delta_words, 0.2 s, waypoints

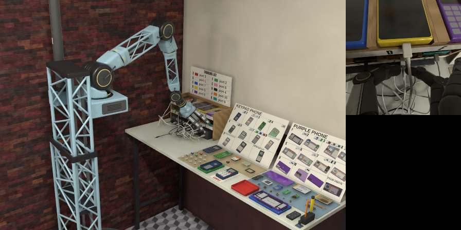R 174 965 2526, 55 79 26, 48 -4 -87, 8, tips 0 -17 158, 30 125 157, 0 14 159, -30 121 161. Camera 1063, 0 34 94, 100 -1 0

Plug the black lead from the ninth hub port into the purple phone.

R right 3 away 2 tipaway 0 close 1t500501499i500500501m500501501r500503497
